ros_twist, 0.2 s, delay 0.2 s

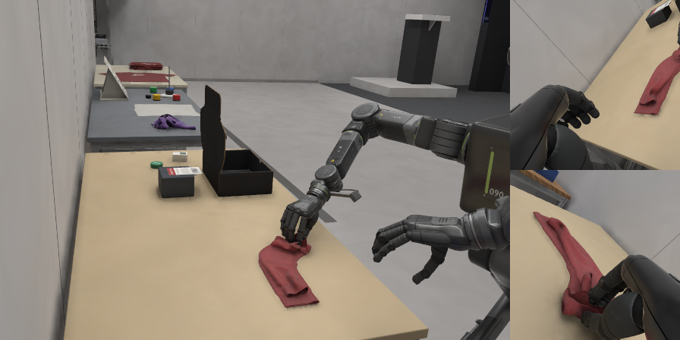R 430 -362 21, 40 16 -90, 84 33 43, 3, tips 15 35 125, 22 53 126, 4 53 126, -13 49 122, -27 57 109. L 527 52 187, 20 -34 -92, -47 79 -40, 60, tips 15 -9 124, 21 -85 126, 4 -84 125, -12 -85 121, -27 -86 110. Base. Camera 1162 541 594, -51 -80 -31, -85 52 5

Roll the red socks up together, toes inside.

right_twist: {linear: {x: 0.017, y: 0.009, z: 0.017}, angular: {x: -0.06, y: 0.14, z: 0.05}}
right_gripper: {position: 0.000}
right_thumb: {thumb_x: 0.006, thumb_y: 0.097, thumb_z: -0.031}
right_index: {index_x: -0.005, index_y: -0.044, index_z: -0.016}
right_middle: {middle_x: 0.004, middle_y: 0.000, middle_z: -0.008}
right_ring: {ring_x: 0.000, ring_y: 0.000, ring_z: 0.000}
right_little: {little_x: 0.000, little_y: -0.011, little_z: -0.003}
left_twist: {linear: {x: 0.002, y: 0.000, z: -0.001}, angular: {x: 0.00, y: 0.00, z: 0.00}}
left_gripper: {position: 0.060}
left_thumb: {thumb_x: 0.000, thumb_y: 0.000, thumb_z: 0.000}
left_index: {index_x: 0.000, index_y: 0.000, index_z: 0.000}
left_middle: {middle_x: 0.000, middle_y: 0.000, middle_z: 0.000}
left_ring: {ring_x: 0.000, ring_y: 0.000, ring_z: 0.000}
left_little: {little_x: 0.000, little_y: 0.000, little_z: 0.000}
cmd_vel: {linear: {x: 0.000, y: 0.000}, angular: {z: 0.00}}
